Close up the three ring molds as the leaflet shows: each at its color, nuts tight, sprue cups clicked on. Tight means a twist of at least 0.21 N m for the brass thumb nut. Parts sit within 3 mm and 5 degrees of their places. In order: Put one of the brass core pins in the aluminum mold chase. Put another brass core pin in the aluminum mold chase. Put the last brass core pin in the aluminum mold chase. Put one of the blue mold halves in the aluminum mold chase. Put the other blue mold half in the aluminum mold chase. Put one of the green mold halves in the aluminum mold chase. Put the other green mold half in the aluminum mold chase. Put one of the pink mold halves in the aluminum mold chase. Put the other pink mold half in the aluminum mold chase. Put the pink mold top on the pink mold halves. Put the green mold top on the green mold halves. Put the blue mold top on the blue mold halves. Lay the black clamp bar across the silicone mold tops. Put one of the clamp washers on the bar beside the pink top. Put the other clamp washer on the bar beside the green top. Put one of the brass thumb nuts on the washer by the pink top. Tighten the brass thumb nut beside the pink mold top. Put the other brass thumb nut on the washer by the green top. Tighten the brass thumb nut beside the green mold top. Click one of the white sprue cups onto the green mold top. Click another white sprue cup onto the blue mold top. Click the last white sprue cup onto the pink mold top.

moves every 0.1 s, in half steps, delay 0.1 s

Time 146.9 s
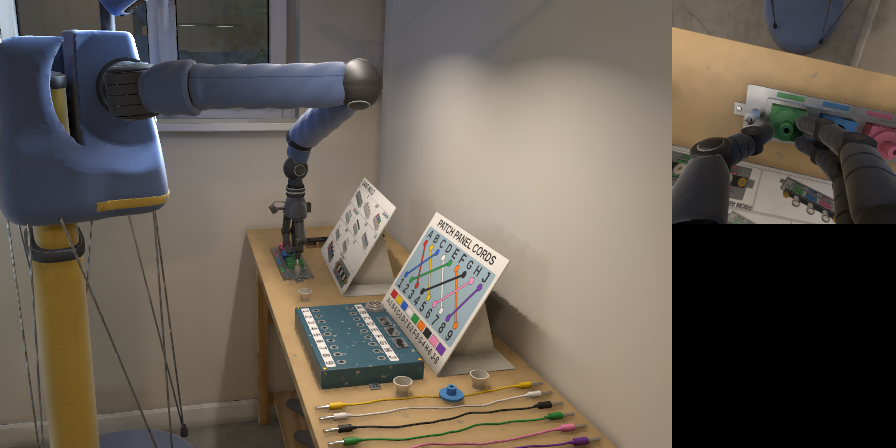C517 R468666731500600500466500594027t500476677i515525678m485526678e508531645

R517466462
R526470441m500499500e486476414
R536474421e477482395
R543478407e469488379
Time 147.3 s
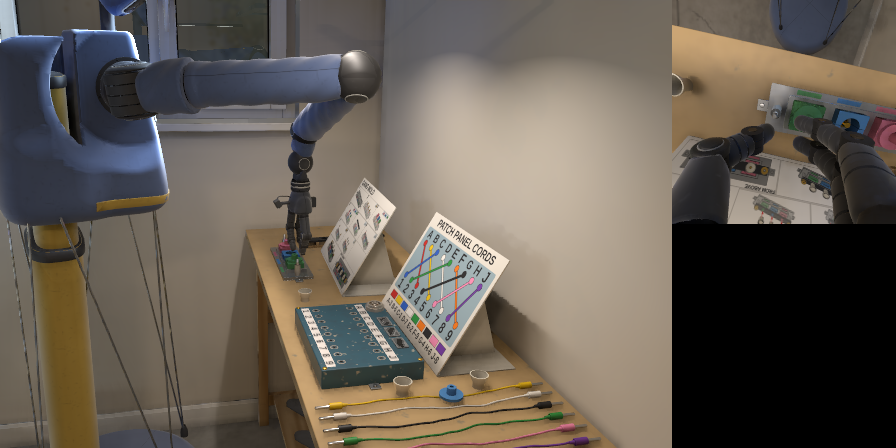C517 R473659720500600500466500594025t500476677i515523678m485523678e506526633

R549484395e458496363
R555486386e448500355
R557492382e442502362
R557492382e436506370
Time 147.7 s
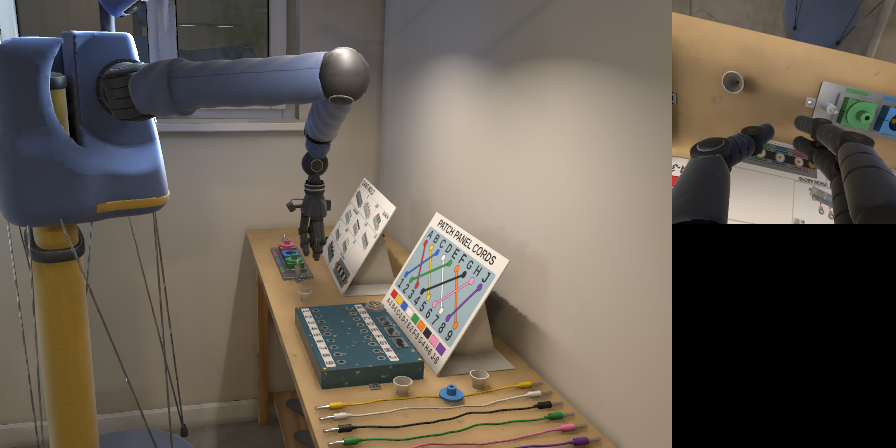C517 R485657697500600500466500594025t500476677i515522678m485523678e497524604

R557494380e431510376
R555496382e427516382
R559496382e425520392
R557498380498502500500e425520402
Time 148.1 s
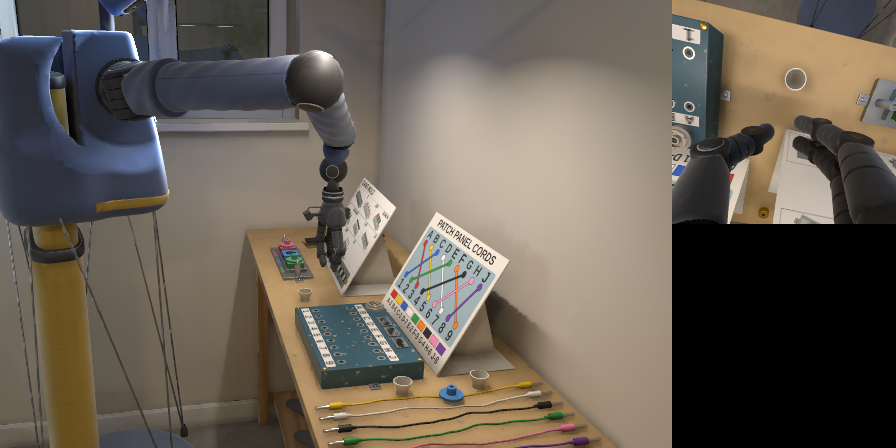C517 R498656671499600500466499594025t500476677i515522678m485523678e482526577

R557498382e430518416
R559496382
R557498384498500498500
R557498382
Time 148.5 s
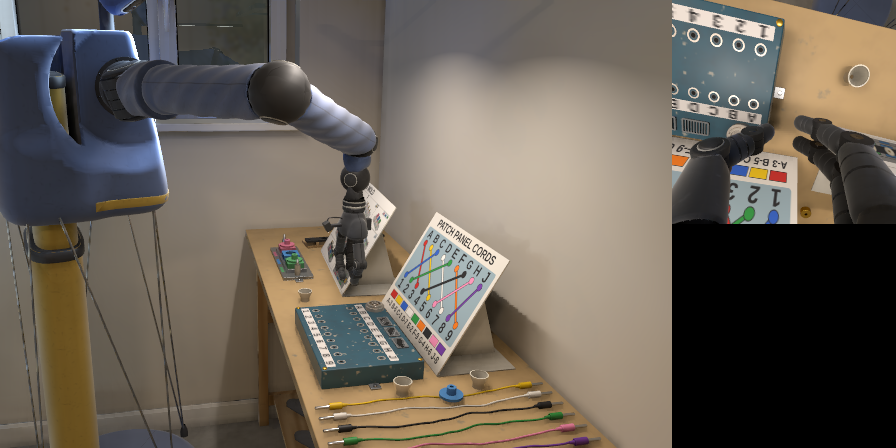C517 R509656648499600501467499594025t500476677i515522678m485523678e466530558

R559496382
R559498382
R559498382
R559498382
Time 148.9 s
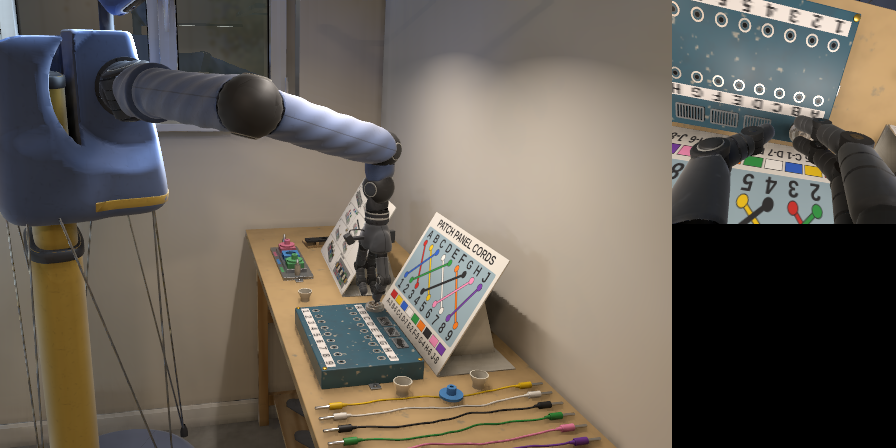C517 R523657618499600501467499594025t500476677i515522678m485523678e453536547

R559498380e476506485
R557500382e484504490
R559500382e494502496
R557504382e502502502
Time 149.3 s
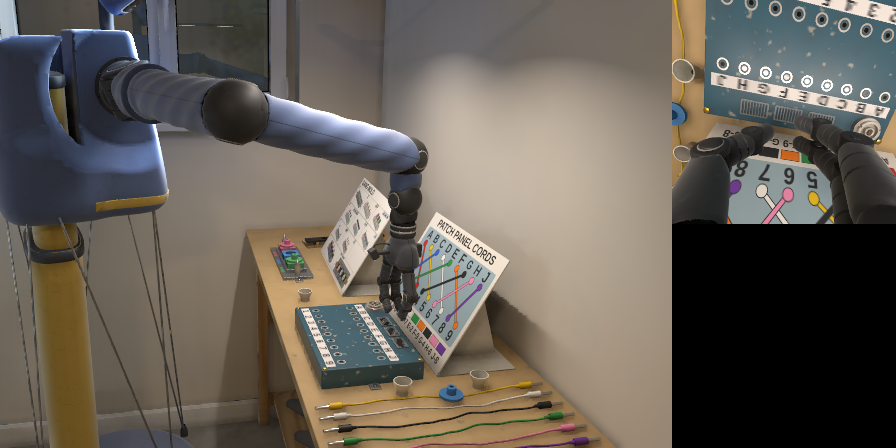C517 R536657592499600501467499594025t500476677i515522678m485523678e447538542

R557504380e512496510
R557508382e522494515
R551514387498502498500e531496523
R547518393e537496527
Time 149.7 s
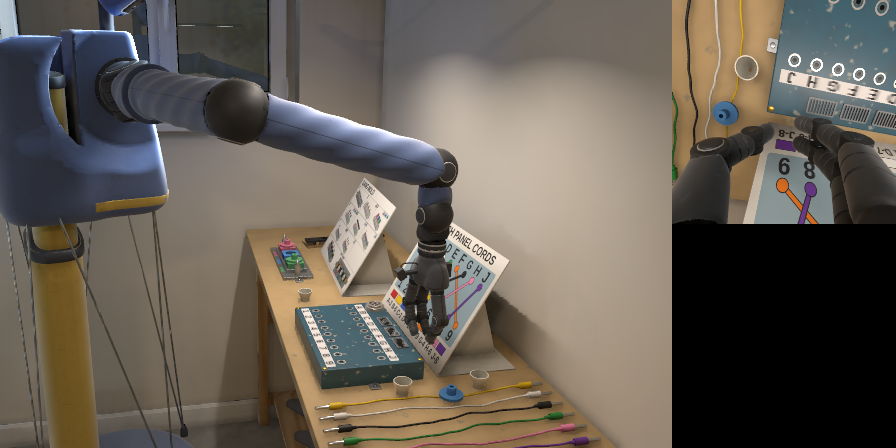C517 R548660566499600501467499594025t500476677i515522678m485523678e448537543

R537520409e539496531
R528522427
R522520443
R515518460e531514523
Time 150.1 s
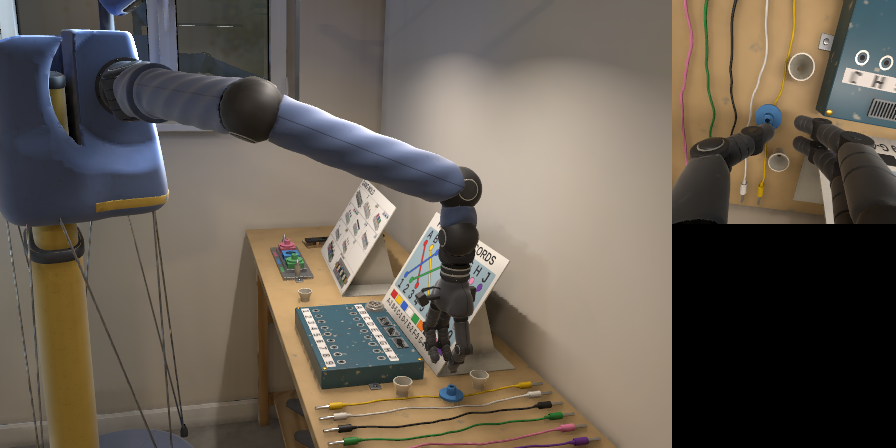C517 R555665548499600501468499595025t500476677i515522678m485523678e454537547

R509516478e525520519
R504514488
R500510498
R498506502
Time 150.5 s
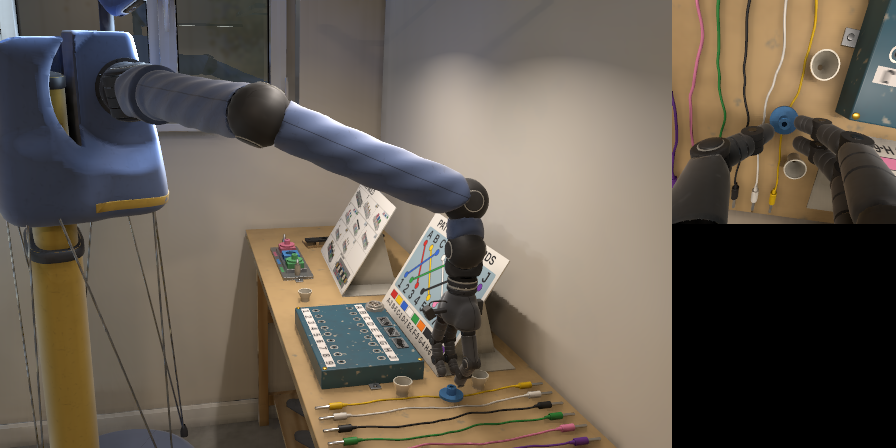C517 R558670541499600500467500595025t500476677i515522678m485523678e457539550

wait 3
R496496500
hold
R496494500
hold
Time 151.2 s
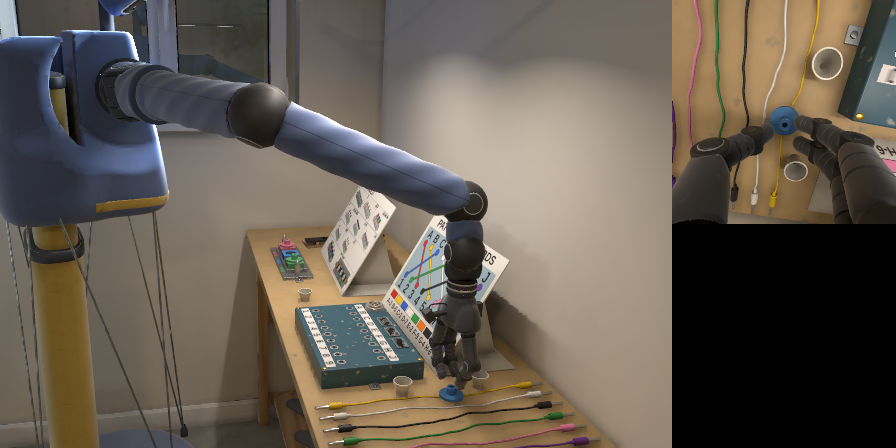C517 R558671542500600500467500595025t500476677i515522678m485523678e457540550

hold
hold
R496502498
R496510496e514520514
R496518496
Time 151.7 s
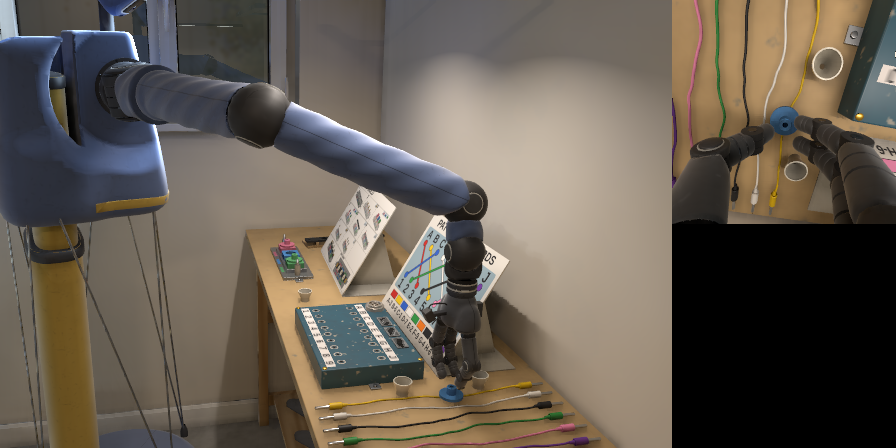C517 R558670541500600500467500595025t500476677i515522678m485523678e457540550

R494522496
R496518500
R496510502
R496502502
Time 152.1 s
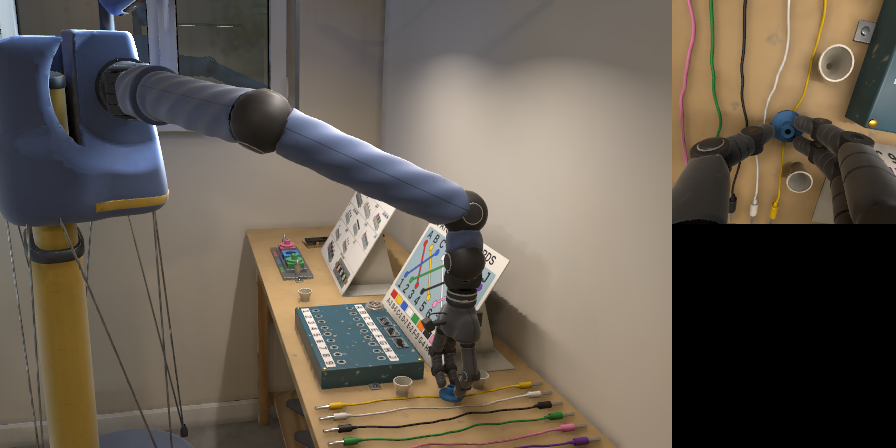C517 R558676540500600500468500595025t500476677i515522678m485523678e458543551

R496498502
Rt500504500i500496500m500495500
Rt500505500i500495500m500494500
Rt500505500i500495500
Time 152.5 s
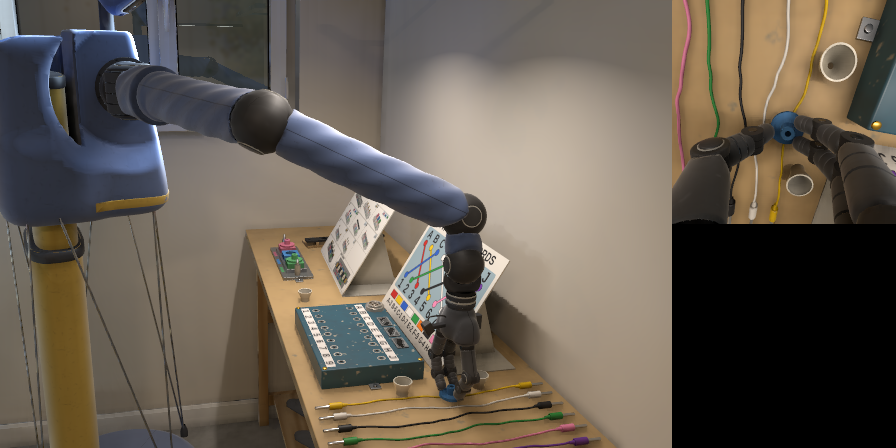C517 R558677541500600500467500595024t500476677i515522678m485523678e458543551

Rt500505500i500495500m500494500
Rt500505500i500495500m500494500
Rt500505500i500495500m500494500
Rt500499500i500499500m500493500
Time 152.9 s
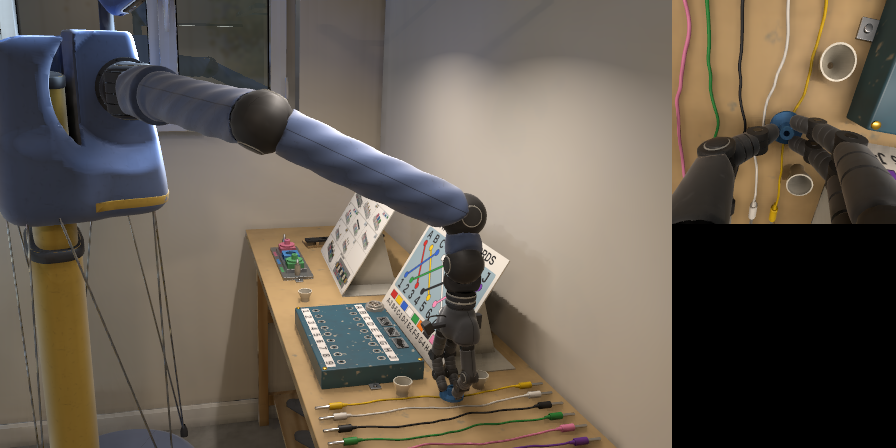C517 R558676541500600500467500595012t500483677i515516678m485516679e458543551

Rt500502499i500498499m500497499
Rt500506498i500495498m500495498
Rt500511496i500493497m500494497
Rt500509497i500494498
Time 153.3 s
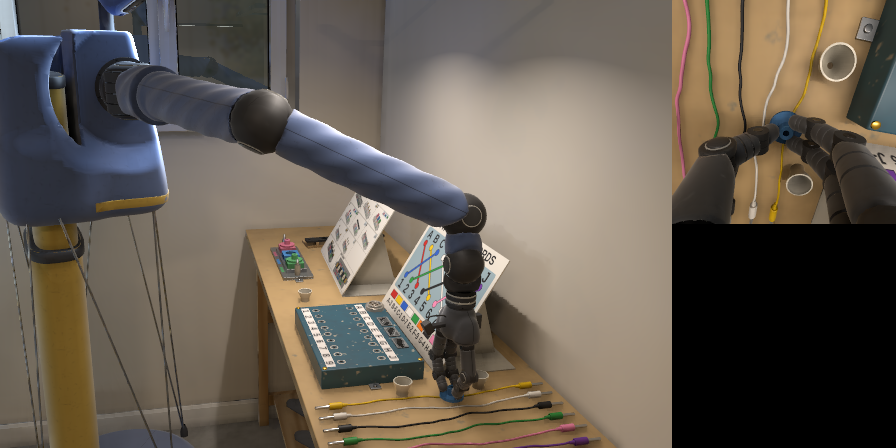C517 R558676541500600500467500595009t500483677i515515678m485514679e458543551

Rt500509496i500493497m500494497
Rt500507497i500495498m500495498
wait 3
R496484500
R496470502
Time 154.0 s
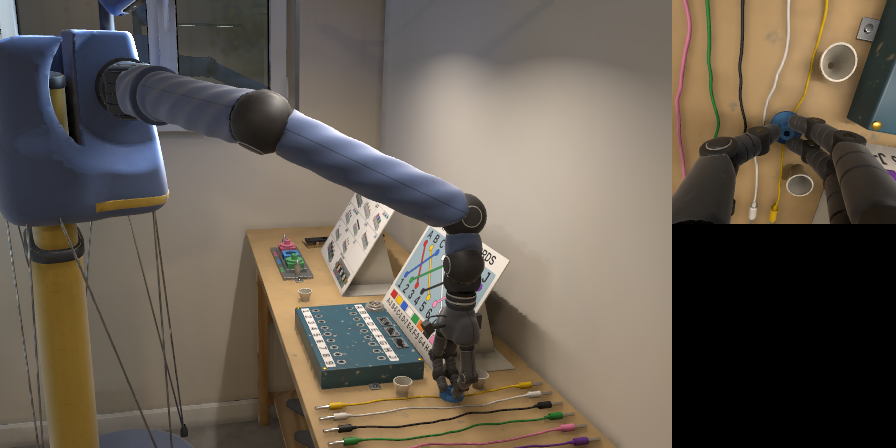C517 R558677541500600500467500595008t500484676i515515678m485514678e458543551

R494460508
R490456516
R485454530
R477454549
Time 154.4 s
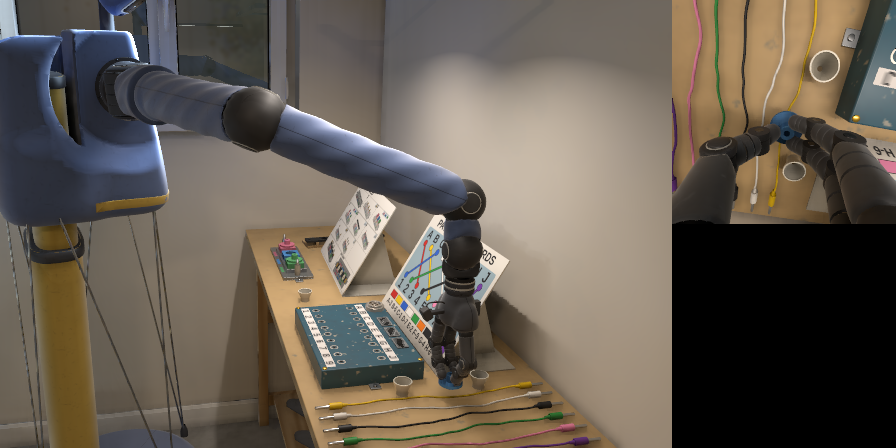C517 R557669543500600500468500595008t500484676i515515678m485514678e455541548

R468454563t500508497i500494498m500494498
R464450577t500509496i500493497m500493497
R454458589t500510496i500492497
R451468603
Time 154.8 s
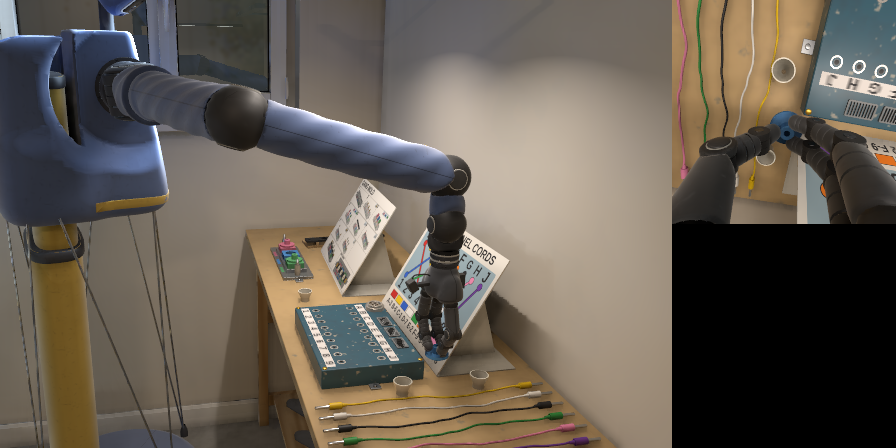C517 R550659557501600499468501595008t500484676i515515678m485514678e447540543

R447478612m500493497
R443482620502498502500
R441486622
R439490624
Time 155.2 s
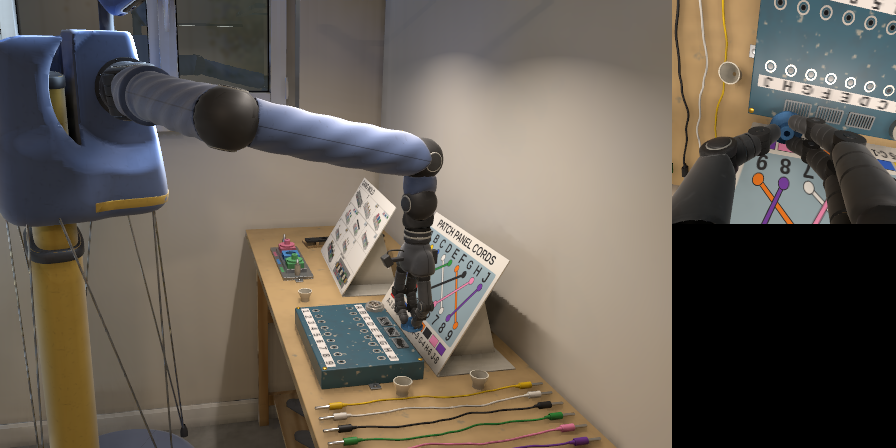C517 R541655578501600499467501594007t500484676i515515678m485513678e443540540

R439492624
R439494624
R443496622
R442498626
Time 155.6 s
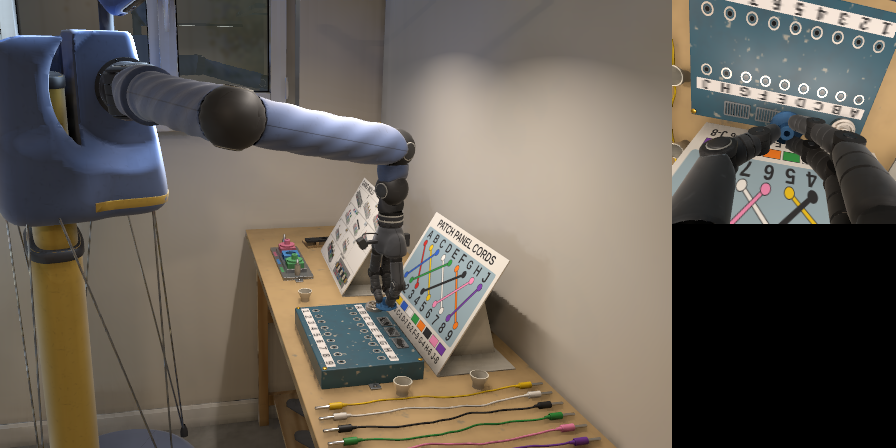C517 R529653604501600499467501594007t500484676i515515678m485513678e445540541

R441498624
R441498622
R439498622
R441498622
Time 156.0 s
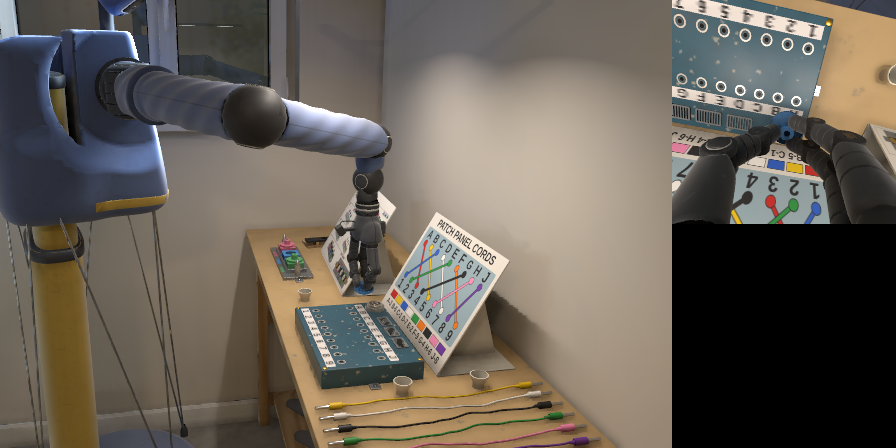C517 R516653633501600499467501594007t500484676i515515678m485513678e455540548

R439500624
R441500624
R441500624
R441500622
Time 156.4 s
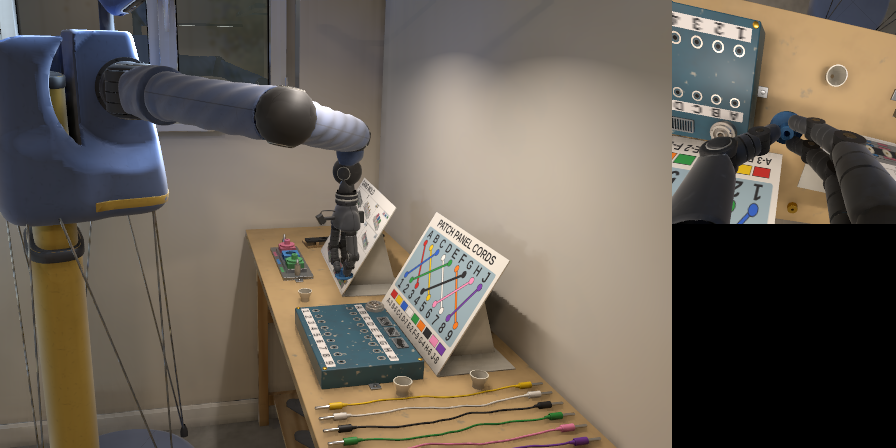C517 R505654656500600500467501594007t500484676i515515678m485513678e468542560

R441500620
R441500622
R443500620
R441500622
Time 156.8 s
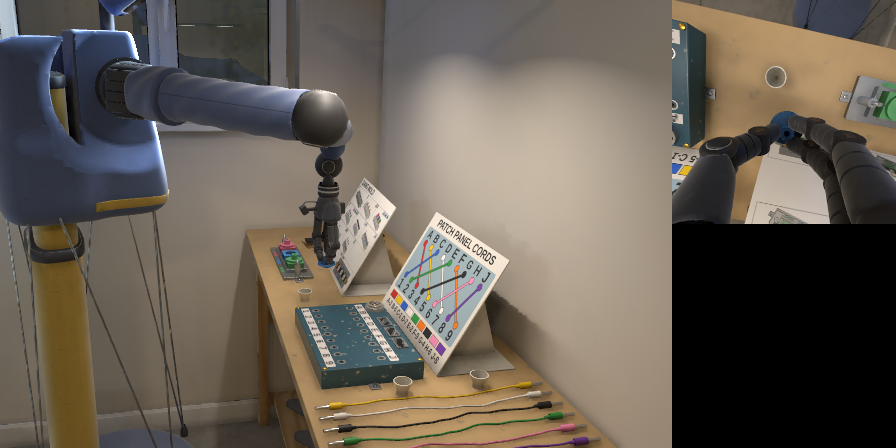C517 R492655686500600500467500594007t500484676i515515678m485513678e484545580

R441502622
R441502622
R443504620500498498500
R443504620
